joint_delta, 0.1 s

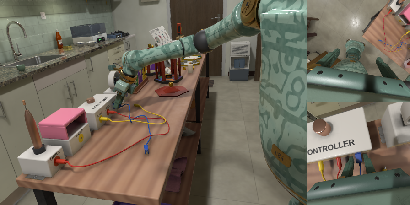R joints 25 69 -25 86 75 -70 52, 500 -569 43, 43 -18 -89, -40 -92 0, 30. L joints 138 7 -97 77 -91 121 -152, 412 -6 437, 0 0 -100, 0 -100 0, 110. Torso joints 350. Base. Camera 444 367 406, -10 -92 -37, -99 14 -9

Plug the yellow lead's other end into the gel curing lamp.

R483537509540522491528500 B500500500
